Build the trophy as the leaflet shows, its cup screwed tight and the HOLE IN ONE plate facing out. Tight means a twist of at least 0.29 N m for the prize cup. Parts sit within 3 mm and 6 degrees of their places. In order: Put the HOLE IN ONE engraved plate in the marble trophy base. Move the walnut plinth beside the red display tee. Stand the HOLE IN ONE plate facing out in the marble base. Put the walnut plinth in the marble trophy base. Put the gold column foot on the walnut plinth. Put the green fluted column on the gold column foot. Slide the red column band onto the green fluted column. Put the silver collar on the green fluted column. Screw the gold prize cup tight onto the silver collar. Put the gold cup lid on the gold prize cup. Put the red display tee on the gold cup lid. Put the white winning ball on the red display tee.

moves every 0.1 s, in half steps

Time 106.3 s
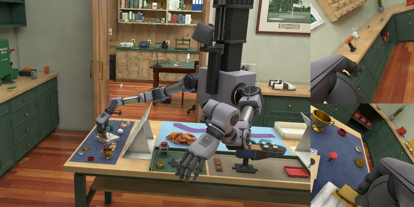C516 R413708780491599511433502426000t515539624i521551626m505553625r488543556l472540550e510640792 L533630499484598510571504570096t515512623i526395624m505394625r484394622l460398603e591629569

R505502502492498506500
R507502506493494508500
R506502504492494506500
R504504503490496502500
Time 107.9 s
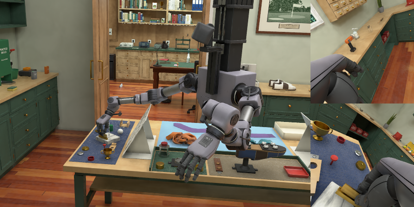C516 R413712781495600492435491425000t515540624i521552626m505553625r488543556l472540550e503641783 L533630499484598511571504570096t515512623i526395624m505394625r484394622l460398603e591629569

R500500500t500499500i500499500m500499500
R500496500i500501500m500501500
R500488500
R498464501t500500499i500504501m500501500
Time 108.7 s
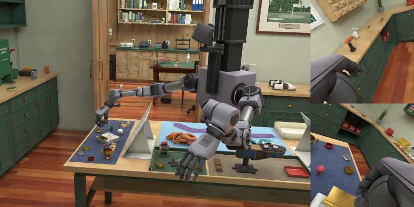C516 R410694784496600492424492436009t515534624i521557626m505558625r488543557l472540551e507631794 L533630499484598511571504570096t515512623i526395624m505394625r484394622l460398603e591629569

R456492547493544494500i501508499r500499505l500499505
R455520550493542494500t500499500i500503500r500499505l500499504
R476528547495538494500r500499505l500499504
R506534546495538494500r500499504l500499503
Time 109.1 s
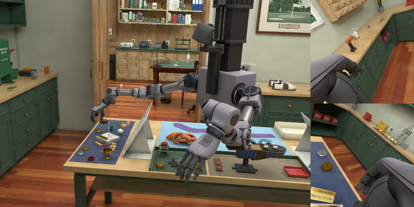C516 R402694794498599487408493462020t515529624i522565625m505564625r489541564l473539557e499634785 L533630499484598510571504570096t515512623i526395624m505394625r484394622l460398603e591629569

R536540549496536495500l500499502
R547540549496534497500
R550546541495530498500
R549554534495526498500
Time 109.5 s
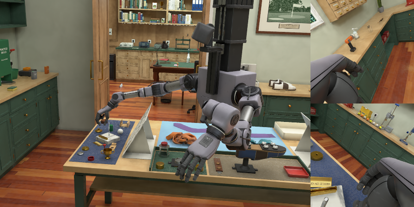C516 R410702803497599485401495485020t515530624i522565626m505564625r489540566l473538559e510631797 L533630499484598511571504570096t515512623i526395624m505394625r484394622l460398603e591629569

R538542524496516497500
hold
R501500502
R500500500
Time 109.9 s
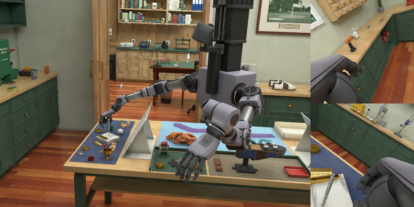C516 R415707806497598483400495493020t515530624i522565626m505564625r489540566l473538559e513629800 L534630499484598511571504570096t515512623i526395624m505394625r484394622l460398603e591629569

hold
hold
hold
B502498498
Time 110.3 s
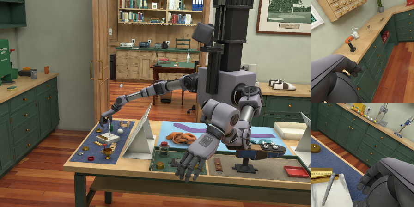C516 R415707806497599483400496492020t515530624i522565626m505564625r489540566l473538559e513629800 L533630499484598510571504570096t515512623i526395624m505394625r484394622l460398603e591629569

B507490494
B514478486
B522465479
B528456473
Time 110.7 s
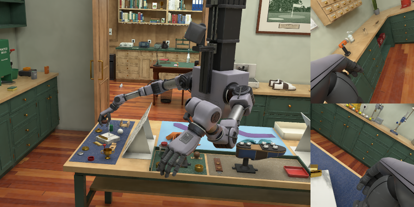C516 R409708819496599483400496497020t515530624i522565626m505564625r489540566l473538559e508629807 L513630507485598511574504567096t515512623i526395624m505394625r484394622l460398603e578629573

B532449469
B533448468
B532449469
B530452471
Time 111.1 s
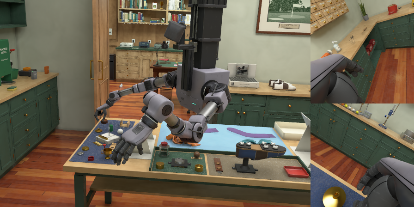C516 R397707847494599484400495506020t515530624i522565626m505564625r489540566l473538559e496630825 L472630527486598513580504560096t515512623i526395624m505394625r484394622l460398603e543629586

B524461476
B518471481
B509485489
hold
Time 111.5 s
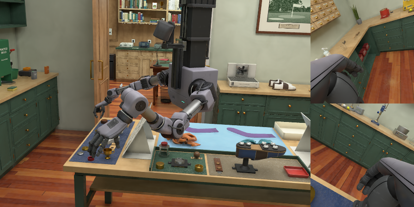C516 R393707862494599484401495511020t515530624i522565626m505564625r489540566l473538559e489630837 L453631538486598513583504556096t515512623i526395624m505394625r484394622l460398603e523629596

hold
hold
hold
hold
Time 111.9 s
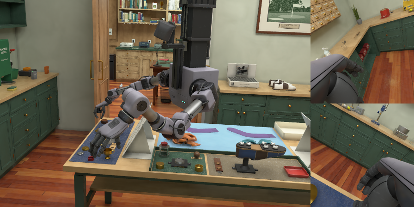C516 R394707861494599484401496511020t515530624i522565626m505564625r489540566l473538559e490630837 L454630537486598513583504556096t515512623i526395624m505394625r484394622l460398603e523629596

hold
hold
R506504522497516499500
R511506543493536499500
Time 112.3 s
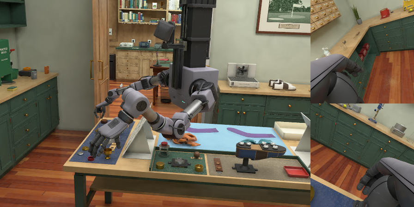C516 R394708864493598483402496518020t515530624i522565626m505564625r489540566l473538559e490630837 L454630537486598513583504556096t515512623i526395624m505394625r484394622l460398603e523629596

R518510558489554501500
R519512564487568501500
R518516567486574504500
R517520565487570506500
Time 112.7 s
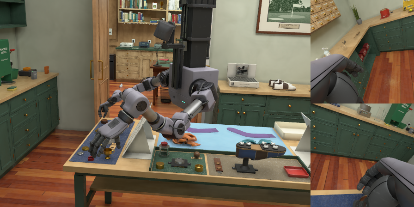C516 R398710877483596479422499562020t515530624i522565626m505564625r489540566l473538559e493632838 L454630537486598513583504556096t515512623i526395624m505394625r484394622l460398603e523629596

R517524560491554504500
R513528547495532504500
R506522528499516503500
hold
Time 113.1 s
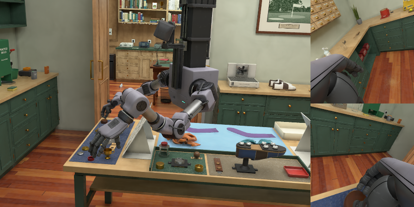C516 R400715885476595480436500577020t515530624i522565626m505564625r489540566l473538559e492640834 L454630537486598513583504556096t515512623i526395624m505394625r484394622l460398603e523629596

hold
hold
Rt500498500i500501500m500502500
R500502500t500494500i500505500m500505500
R500504500t500491500i501508500m500509500
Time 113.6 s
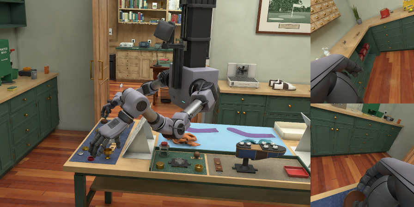C516 R400715885476595481436500577024t515528624i522566626m505566625r489540566l473538559e492640833 L454630537486598513583504556096t515512623i526395624m505394625r484394622l460398603e523629596

R500504500t500489500i501510500m500510500
R500504500t500489500i501511500m500511500
R501506502t500488500i501511500m500511500
R501514502t500488500i501511500m500511500
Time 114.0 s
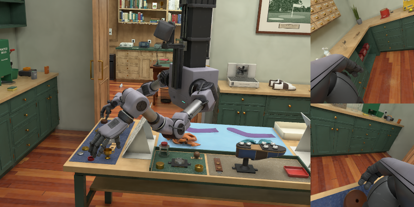C516 R400716885476595481436500577050t515515624i523579626m505580626r489540566l473538559e491641832 L454630537486598513583504556096t515512623i526395624m505394625r484394622l460398603e523629596

R500524500t500489500i501510500m500510500
R500532500
R500534500
R499524498
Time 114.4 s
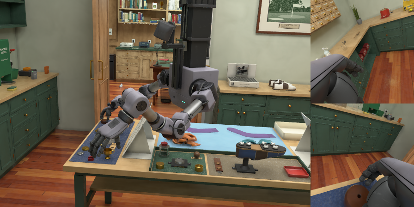C516 R400722885476595480436500577070t515504624i524589626m505589626r489540566l473538559e485646826 L454630537486598513583504556096t515512623i526395624m505394625r484394622l460398603e523629596

hold
hold
hold
hold
Rt500503500i500499500m500498500
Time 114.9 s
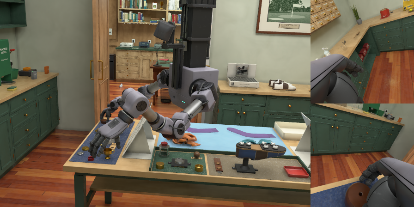C516 R400723885476595481436500577070t515504624i524589626m505589625r489540566l473538559e484646825 L454630537486598513583504556096t515512623i526395624m505394625r484394622l460398603e523629596

Rt500507500i500496500m500495500
hold
Rt500506500i500496500m500495500
Rt500505500i500496500m500495500
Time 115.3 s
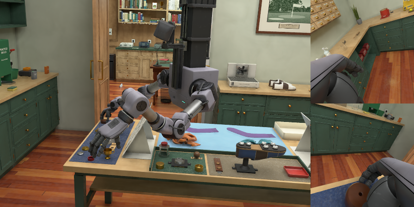C516 R400723885476595481436500577058t515511624i524585626m505584626r489540566l473538559e484646825 L454630537486598513583504556096t515512623i526395624m505394625r484394622l460398603e523629596

Ri500496500m500495500
Rt500504500i500496500m500495500
Rt500499500i500495500m500499500
Ri500495500
Rt500504500i500499500m500498499
Rt501512499i500497499m500494498r500500498l500500498
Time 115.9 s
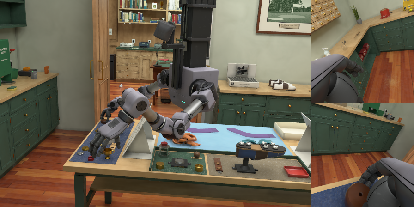C516 R400723885476595481436500577055t515511624i523580626m505581626r489540566l473538559e484646825 L454630537486598513583504556096t515512623i526395624m505394625r484394622l460398603e523629596

Rt501519498i500495499m500491498r500500497
R500498500t501519497i499493499l500500497
R498494501i499491499m500490498r500500497
R499486503r500500497l500500498
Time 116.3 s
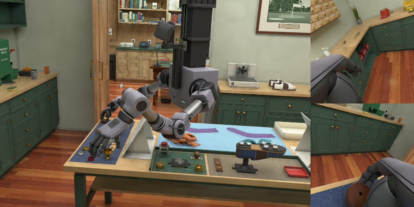C516 R400723885476595481436500577052t515514624i524580625m505580625r489540563l473538557e484646825 L454630537486598513583504556096t515512623i526395624m505394625r484394622l460398603e523629596

R501470502l500500498
R500462500r500500497l500500498
R502474499
R499490498r500501497l500501498
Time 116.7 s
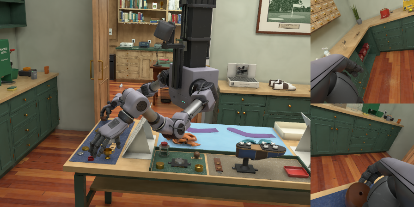C516 R400717885476595481436500577051t515514624i524580625m505580625r488541559l473538554e491642832 L454631537486598513583504556096t515512623i526395624m505394625r484394622l460398603e523629596

hold
hold
Rr500501499l500501498
hold
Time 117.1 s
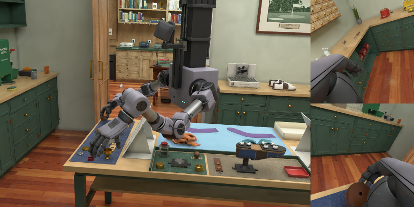C516 R400717885476595481436500577051t515514624i524580625m505580625r488542557l473539552e491642832 L454630537486598513583504556096t515512623i526395624m505394625r484394622l460398603e523629596

R500496500 L500498500
R500490500e500490500 L500490500e500490500
R500478500e497478499 L500478500e500478500
R499468498e499468498 L500466500e500466500
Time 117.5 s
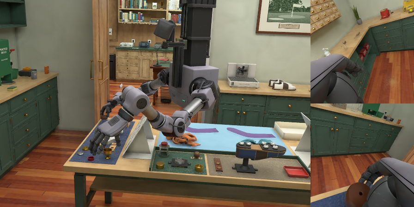C516 R400713885476595481436500577051t515514624i524580625m505580625r488542556l472539551e491640832 L454627537486598513583504556096t515512623i526395624m505394625r484394622l460398603e523627596

R500458500e501458502 L500460500e500460500
R500450500e505450506 L500450500e497452499
R500446500e506446508 L500446500e496450500
R500450500e505448506 L498450501e497452499
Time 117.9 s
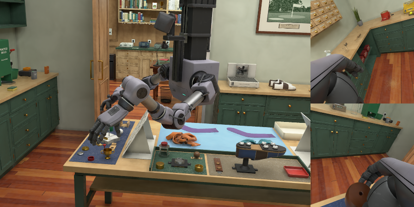C516 R400703885476595481436500577051t515514624i524580625m505580625r488542556l472539551e492630833 L454617537486598513583504556096t515512623i526395624m505394625r484394622l460398603e523618596

R500454500e501454502 L500456500e500456500
R500454500e500454500 L500456500e500456500
R500456500e499456498 L500456500e500456500
R500456500e500456500 L500456500e500456500
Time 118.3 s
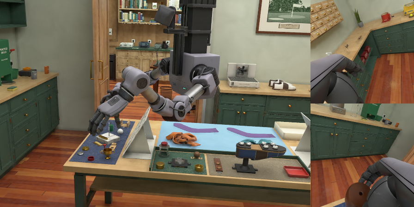C516 R400694885476595481436500577051t515514624i524580625m505580625r488542556l472539551e492620833 L454607537486598513583504556096t515512623i526395624m505394625r484394622l460398603e523608596

R500454500e501454502 L500454500e500456500
R500458500e499458498 L500458500e500458500
R500454500e500454500 L500454500e500454500
R499456498e500456500 L500456500e500456500
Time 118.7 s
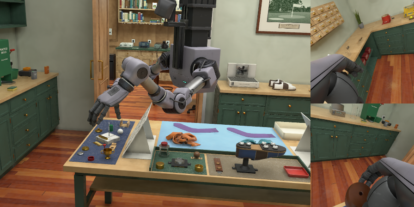C516 R400684885476595481436500577051t515514624i524580625m505580625r488542556l472539551e492611833 L454598537486598513583504556096t515512623i526395624m505394625r484394622l460398603e523599596

R500456500e500456500 L500456500e500456500
R500458500e499458498 L500458500e500458500
R500458500e500458500 L500458500e500458500
R500456500e500456500 L500456500e500458500
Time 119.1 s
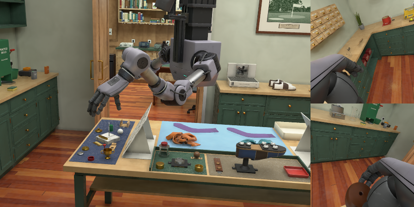C516 R400675885476595481436500577051t515514624i524580625m505580625r488542556l472539551e492602833 L454589537486598513583504556096t515512623i526395624m505394625r484394622l460398603e523590596

R500458500e500458500 L500458500e500458500
R500460500e499460498 L500460500e500460500
R500462500e496460497 L500462500e500460500
R500468500e493468490 L500468500e503466501
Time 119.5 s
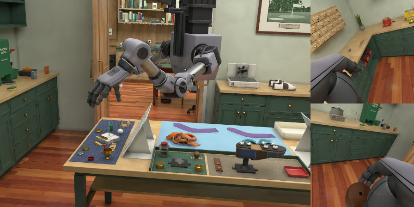C516 R400667885476595481436500577051t515514624i524580625m505580625r488542556l472539551e492593833 L454581537486598513583504556096t515512623i526395624m505394625r484394622l460398603e523581596

R500478500e493478490 L500480500e504476500
R500490500 L500492500
hold
hold
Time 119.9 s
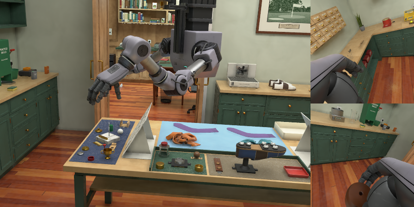C516 R400665885476595481436500577051t515514624i524580625m505580625r488542556l472539551e491590832 L454579537486598513583504556096t515512623i526395624m505394625r484394622l460398603e523578596

hold
hold
B500501501
B500501508
B500500523
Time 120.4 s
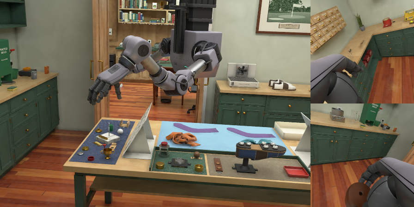C516 R399665884476595480436500577051t515514624i524580625m505580625r488542556l472539551e490590831 L455579537486598513582504557096t515512623i526395624m505394625r484394622l460398603e524578595

B500500541
B500500555
Rt502518497r500501499l500501500 B500500565
B500500568
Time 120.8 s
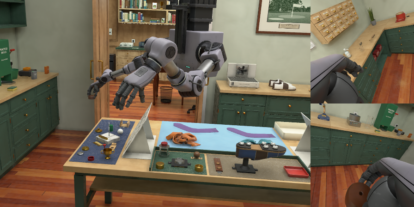C516 R376665858480595477425500566051t515514624i524580625m505580625r488543556l472540551e474590820 L483579523484598511573504568096t515512623i526395624m505394625r484394622l460398603e543578592

B500500566
B500500558
B500500546
B500500529
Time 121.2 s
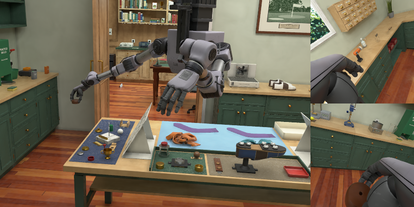C516 R354665825484595474415500552051t515514624i524580625m505580625r488543555l472540551e457590804 L517579513482598508560504580096t515512623i526395624m505394625r484394622l460398603e564578591

B500500512
hold
hold
hold
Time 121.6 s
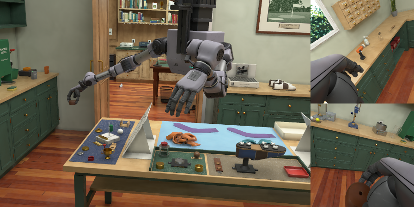C516 R352665821484595474414500551051t515514624i524580625m505580625r488543555l472540551e456590802 L522579513482598508559504581096t515512623i526395624m505394625r484394622l460398603e567578591

hold
R515516484498502492500
R531536468497506484500
R555554452495512476500
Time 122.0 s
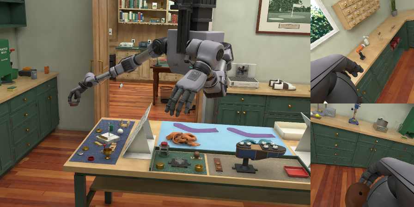C516 R355669818489596473415505552051t515514624i524580625m505580625r488543555l472540551e457591803 L522579513483598508559504581096t515512623i526395624m505394625r484394622l460398603e567578591

R571562444496516473500
R585564445500520471500
R592562446502524472500
R591552455505526478500
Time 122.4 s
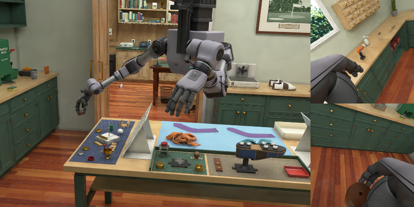C516 R372682806504596473426521564051t515514624i524580625m505580625r488543555l472540551e464595807 L522579513483598508559504581096t515512623i526395624m505394625r484394622l460398603e567578591

R595544462508530483500
R597534467511530490500
R596524470514532496500
R594512474512532503500
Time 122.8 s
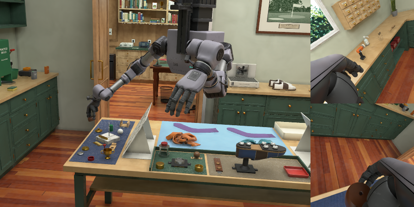C516 R390689800506597478441521578051t515514624i524580625m505580625r488543555l472540551e474597812 L522579513483598508559504581096t515512623i526395624m505394625r484394622l460398603e567578591

R590502475512534507500
R587490479511534515500
R583480479509534520500
R585472482508536527500
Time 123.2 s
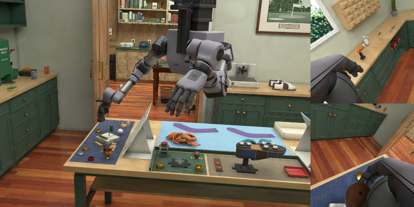C516 R410687795491599488464508593051t515514624i524580625m505580625r488543555l472540551e483596817 L522579513483598508559504581096t515512623i526395624m505394625r484394622l460398603e567578591

R578472483504536531500
R558492488502528528500
R536514492501516517500
R516518492500508509500
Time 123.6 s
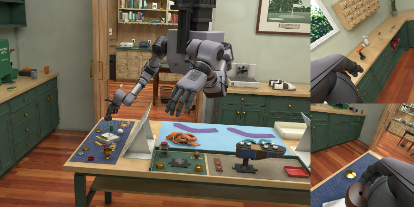C516 R422685793471595494482500598051t515514624i524580625m505580625r488543555l472540551e497602817 L522579513483598508558504581096t515512623i526395624m505394625r484394622l460398603e567578591

hold
hold
hold
hold
